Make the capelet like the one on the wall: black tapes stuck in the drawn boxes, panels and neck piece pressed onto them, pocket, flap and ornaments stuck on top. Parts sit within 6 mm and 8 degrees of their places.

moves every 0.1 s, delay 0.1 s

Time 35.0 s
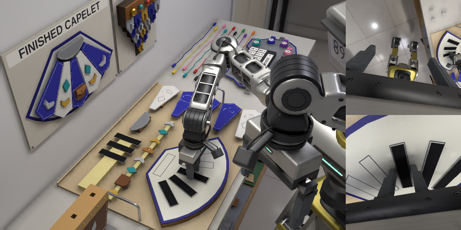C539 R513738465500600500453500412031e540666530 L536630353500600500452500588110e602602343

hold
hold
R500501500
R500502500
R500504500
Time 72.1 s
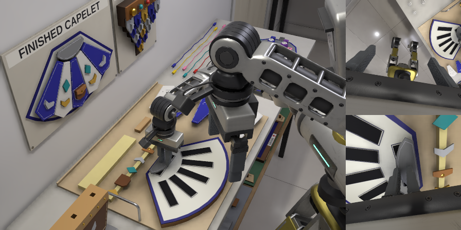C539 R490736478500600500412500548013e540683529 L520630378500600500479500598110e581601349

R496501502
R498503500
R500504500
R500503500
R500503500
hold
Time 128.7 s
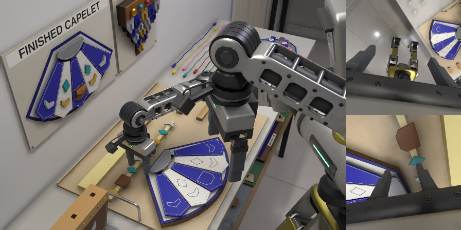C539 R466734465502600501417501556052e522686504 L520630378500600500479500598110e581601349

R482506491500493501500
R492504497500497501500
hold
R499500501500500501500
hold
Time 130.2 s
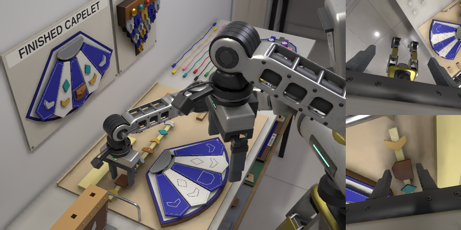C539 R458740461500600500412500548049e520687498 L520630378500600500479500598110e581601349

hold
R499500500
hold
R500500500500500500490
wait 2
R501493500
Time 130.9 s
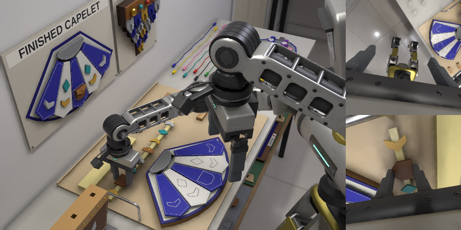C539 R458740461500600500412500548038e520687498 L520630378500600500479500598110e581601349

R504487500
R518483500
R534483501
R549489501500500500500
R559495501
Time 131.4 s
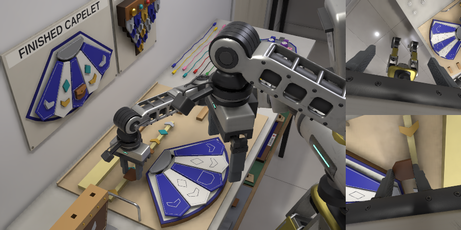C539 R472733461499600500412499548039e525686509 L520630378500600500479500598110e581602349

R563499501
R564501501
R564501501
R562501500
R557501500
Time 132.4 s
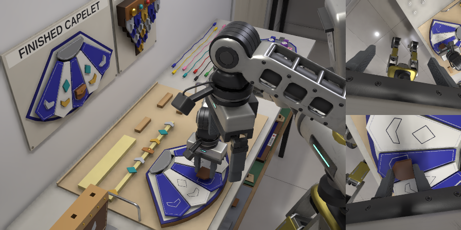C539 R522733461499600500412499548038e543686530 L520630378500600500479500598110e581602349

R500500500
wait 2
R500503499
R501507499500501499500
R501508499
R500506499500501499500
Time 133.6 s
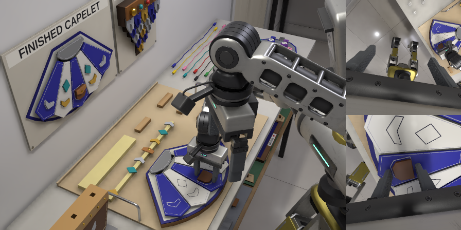C539 R522736461501600500413501549047e543687529 L520630378500600500479500598110e581601349

R499499500
R497496501500499501500
R496494501500498501500
R497496501
hold
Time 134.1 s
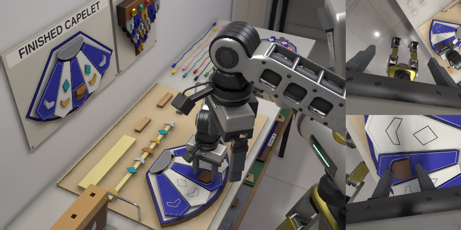C539 R521735461500600500412500548047e542687529 L520630378500600500479500598110e581601349

hold
R500500500500500500460
R500500500500500500460
R500500500500500500461
hold
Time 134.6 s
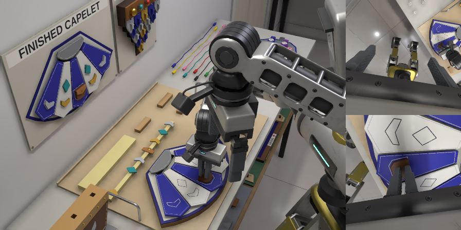C539 R521734461500600500412500548000e542687529 L520630378500600500479500598110e581601349

hold
R500501500
R500503500
R500504500
R500504500
R500500500
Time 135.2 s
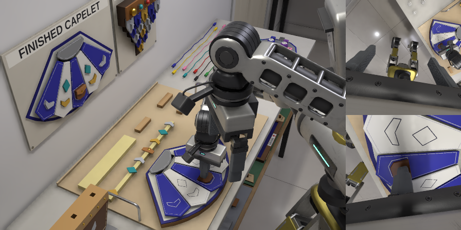C539 R521735461500600500412500548000e542687529 L520630378500600500479500598110e581601349

R500497500
R499497501
hold
R499501501
R499503500
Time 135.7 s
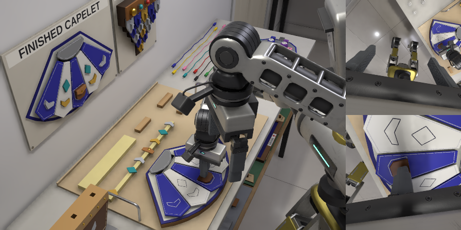C539 R521735461500600500412500548000e543687529 L520630378500600500479500598110e581601349

R500504500
R500504500
hold
hold
hold
R498497501
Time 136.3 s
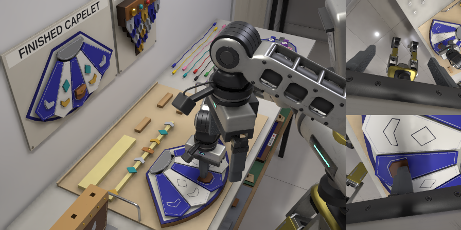C539 R521735461500600500412500548000e543687529 L520630378500600500479500598110e581601349

R494491504
R481489515
R466491525500499500540
R454495533500499500540
R448499538500499500540
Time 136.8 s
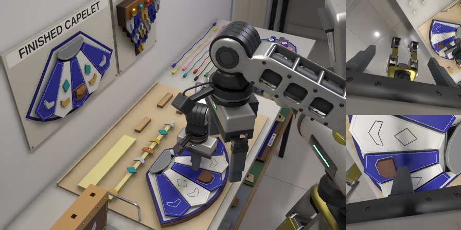C539 R510731469500600500412500547015e545683532 L520630378500600500479500598110e581602349

R446500540500499501525
R446500540500499501500
R451502536
R459505529
R472508519
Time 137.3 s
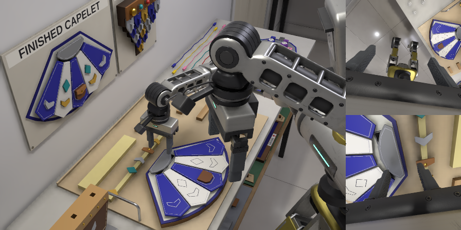C539 R482732490500600500411500546056e541683530 L520630378500600500479500598110e581601349

R485509510
R494506504
R498503501
hold
hold
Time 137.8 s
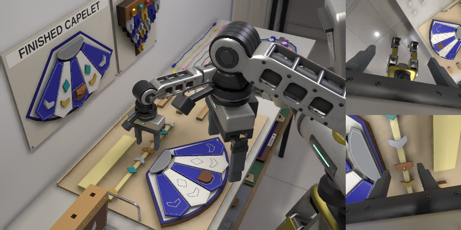C539 R476735495500600500411500546056e540684528 L520630378500600500479500598110e581601349

R500505499
R499511500500501500500
R499513500
R499511500
R500507500
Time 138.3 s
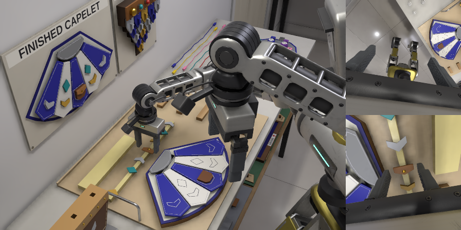C539 R476739495500600500412500547056e540685528 L520630378500600500479500598110e581601349

R500503500
hold
R500500500500500500480
hold
hold
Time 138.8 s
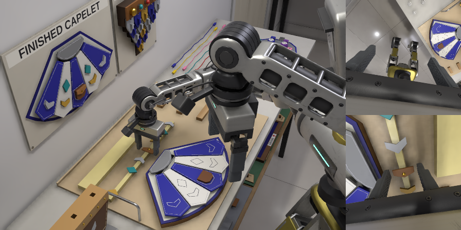C539 R476741495500600500412500547043e540686528 L520630378500600500479500598110e581601349

hold
hold
R500500500500500500490
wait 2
R500493500500501500500
R503485498500503500500
R513479490500513500500
R525479482500525500500e508491509
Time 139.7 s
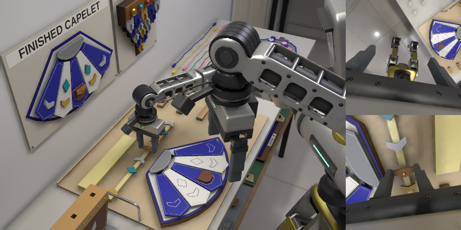C539 R477736494500600500414500551042e541684529 L520630378500600500479500598110e581601349

R535486475500535500500
R540494471500541500500
R542498469500544499500
R543500469499544499500
R543501469499544500500
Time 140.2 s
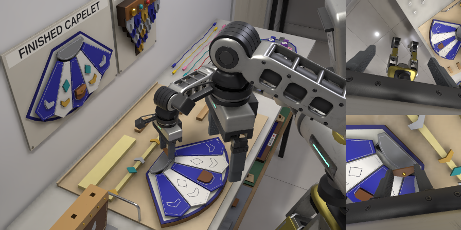C539 R497731479499600501468499595042e545683532 L520630378500600500479500598110e581601349

R542500469500544500500
R538500472500540499500
R532501476499534499500
R523501483499524499500
R514501489500515499500
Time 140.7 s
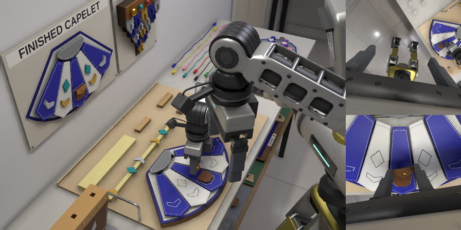C539 R517731464500600500538500592042e543687530 L520630378500600500479500598110e581601349

R506501495
R501501499500502500500
R500500500
hold
hold
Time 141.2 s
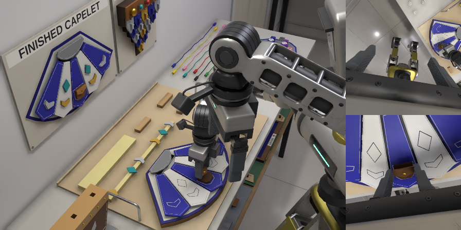C539 R520731462500600500547500588042e543688529 L520630378500600500479500598110e581601349

R499503500
R499507500
R500508500
R500506500
R500503500
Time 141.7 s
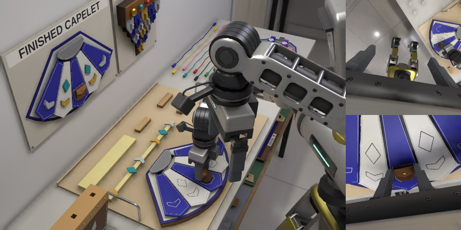C539 R519734462500600500547500589042e543688529 L520630378500600500479500598110e581601349

R500502500500500500510
R500501500500500500509
hold
hold
R500499500
R503496501
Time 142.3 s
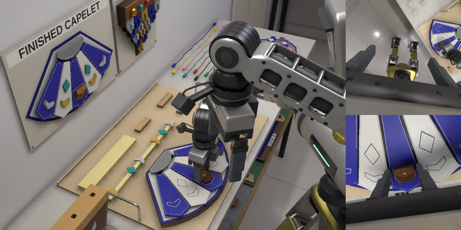C539 R519734462500600500547500588051e543689529 L520630378500600500479500598110e581601349

R506494501
R504496501
hold
R500500500
R500500500500500500460
R500500500500500500460
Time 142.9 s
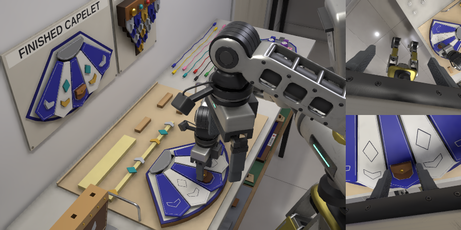C539 R521733462500600500547500588051e544688530 L520630378500600500479500598110e581601349

R500500500500500500460
R500500500500500500481
hold
hold
hold
R500502500
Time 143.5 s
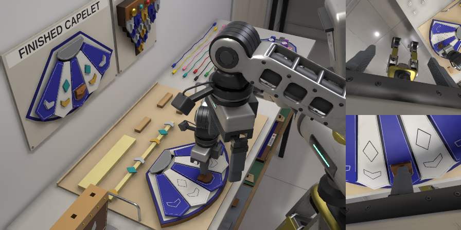C539 R521733462500600500547500588000e544688530 L520630378500600500479500598110e581601349

R500503500
R500504500
R500503500
R500499500
R500497500
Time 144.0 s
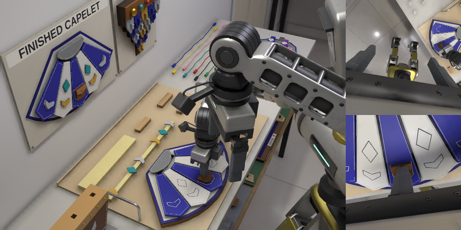C539 R521734462500600500547500588000e544688530 L520630378500600500479500598110e581601349

R499497500
R498498501
R499501501
R500503500
R500504500
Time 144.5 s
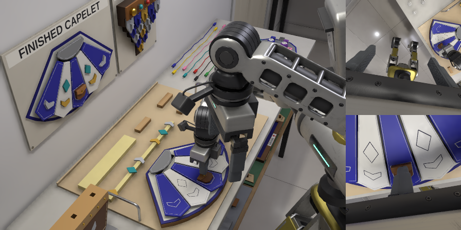C539 R521733462500600500547500588000e544688530 L520630378500600500479500598110e581601349

R500504500
hold
hold
R498496501500498500500
R494491503500495500500
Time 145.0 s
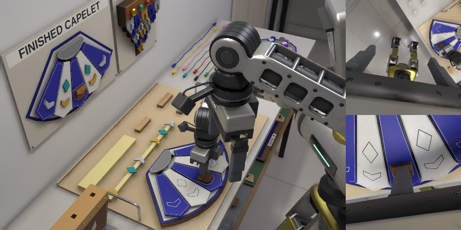C539 R520733463500600500545500589000e544688530 L520630378500600500479500598110e581601349

R481490507500485500500
R468492512500473500540e497492500
R458495515500464500540e495491499
R453498517500459500540
R451499518500456500511
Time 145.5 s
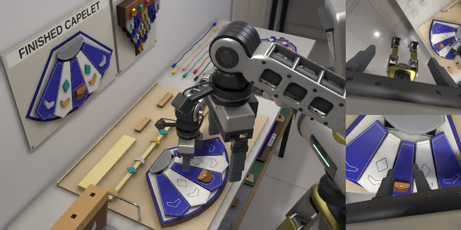C539 R502730469500600500495500600046e541684529 L520630378500600500479500598110e581601349

R451500518500456500500
R451501518500456501500
R452502518500457501500
R456505517500461501500
R462508514500466501500
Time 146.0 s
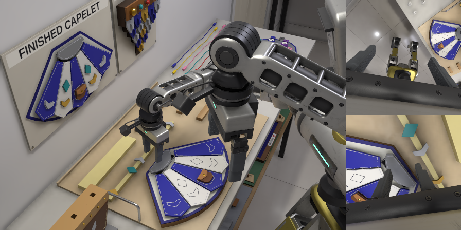C539 R477731480500600500425501566048e534684522 L520630378500600500479500598110e581601349

R474511509500477501500
R487512504501488501500
R495508501
R499503500500499500500
hold
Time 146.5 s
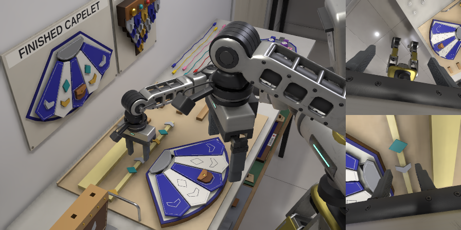C539 R469735482500600500412500547048e531685519 L520630378500600500479500598110e581601349

R500500500
R500501500
R500506500
R500510500
R500512500
R500510500
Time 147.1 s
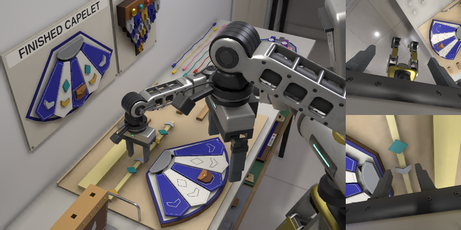C539 R469738482500600500412500547048e531686519 L520630378500600500479500598110e581601349

R500507500
hold
R500501500
R500500500500499500478
hold
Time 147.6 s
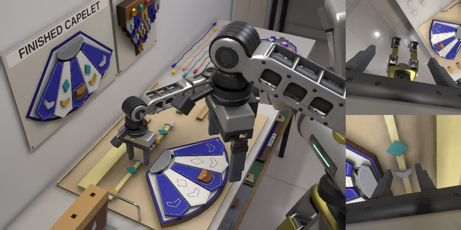C539 R469740482500600500412500547047e531687518 L520630378500600500479500598110e581601349

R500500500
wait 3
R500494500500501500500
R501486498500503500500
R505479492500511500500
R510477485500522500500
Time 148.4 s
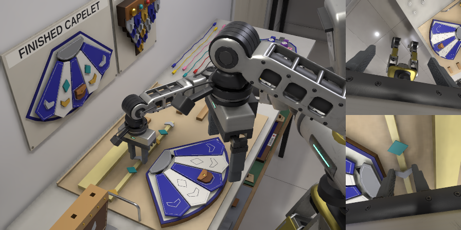C539 R470736481500600500414500550034e531685519 L520630378500600500479500598110e581601349

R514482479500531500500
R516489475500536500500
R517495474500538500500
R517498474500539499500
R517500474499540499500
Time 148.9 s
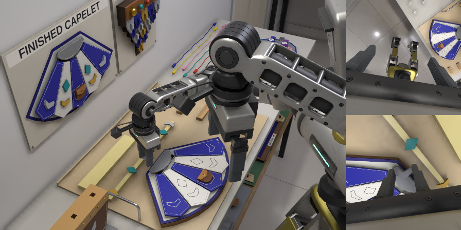C539 R478729469500600500459500591035e530686517 L520630378500600500479500598110e581601349

R516500474500539500500
R516500474500539500500
R517500474500539500500
R517500474500539500500e494500491
R517501473500539500500e493498490
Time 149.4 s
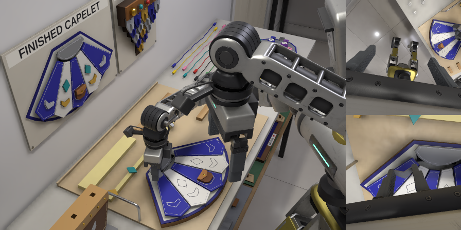C539 R487729454500600500532500595034e527689511 L520630378500600500479500598110e581601349

R517501474499539500500e493499489
R516502474499539500500e493498489
R514503477500536500500e494500489
R513505480500530500500
R509507486500521500500
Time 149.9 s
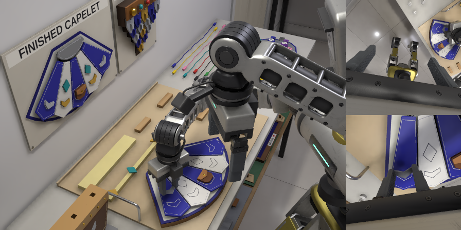C539 R495730442499600500582501557034e524689506 L520630378500600500479500598110e581601349

R505507492500512499500
R502504497500506499500
hold
hold
R500503500
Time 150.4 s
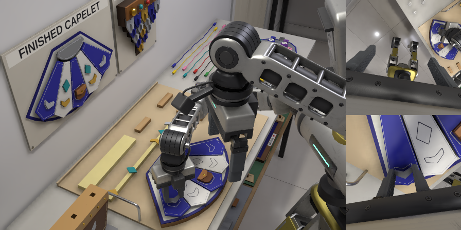C539 R497733438500600500593500537034e523691503 L520630378500600500479500598110e581601349

R500507500
R500508500
R500506500
R500504500
R500502500500500501510
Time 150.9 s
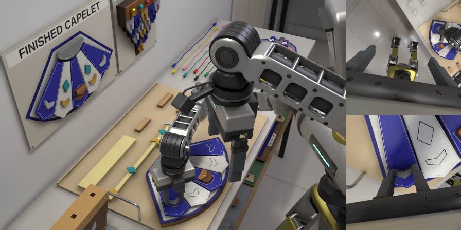C539 R497736437500600500593500537034e524693503 L520630378500600500479500598110e581601349

R500501500500500501509
hold
hold
hold
R499497502
R499495503500500499500
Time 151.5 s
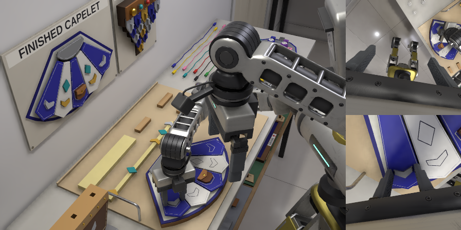C539 R497736438499600500593501537043e524693504 L520630378500600500479500598110e581601349

hold
R500499500
hold
R500499500500500500460
R500500500500500500460
R500500500500500500468
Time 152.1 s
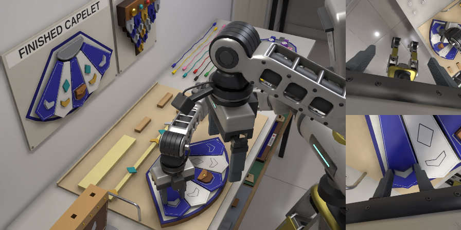C539 R497735438500600500593500537017e524692504 L520630378500600500479500598110e581601349

hold
R500501500
R500503500
R500504500
R500504500
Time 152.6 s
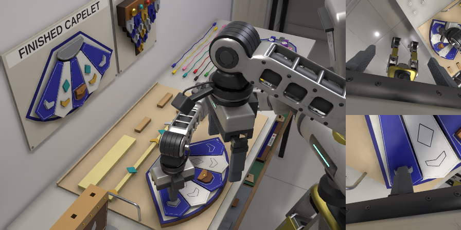C539 R497736438500600500593500537000e524692504 L520630378500600500479500598110e581601349

R500501500
R500497500
R500496499
R501497498
R501500499
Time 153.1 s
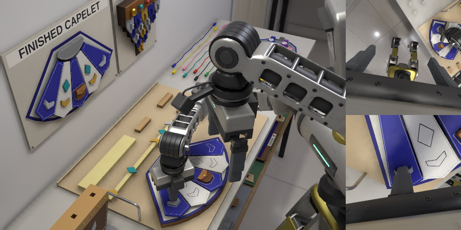C539 R497735438500600500593500537000e524692504 L520630378500600500479500598110e581601349

R500503500
R500504500
R500504500
R500503500
hold
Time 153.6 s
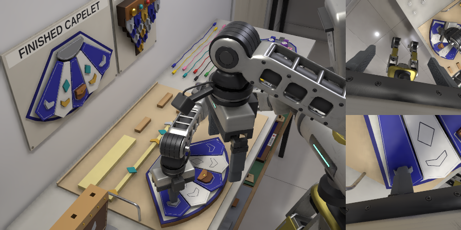C539 R497736438500600500593500537000e524693504 L520630378500600500479500598110e581601349

hold
R499497500500499500500
R497492501500496500500
R490490502500486500500
R483492504500475500540
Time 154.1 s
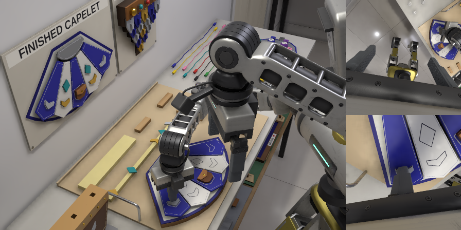C539 R495733438500600500589500546000e523691503 L520630378500600500479500598110e581601349

R477495504500468500540
R474497505500464500539
R473498506500462500500
R473499506500461500500
R473500505500461500500
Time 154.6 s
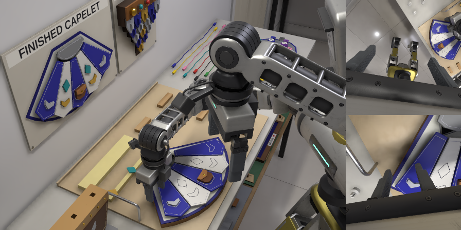C539 R481732441500600500540500591048e521686501 L520630378500600500479500598110e581601349

R473500505500462501500
R473499505500462501500
R473500505500461500500
R474500506500461500500
R474500506500462501500
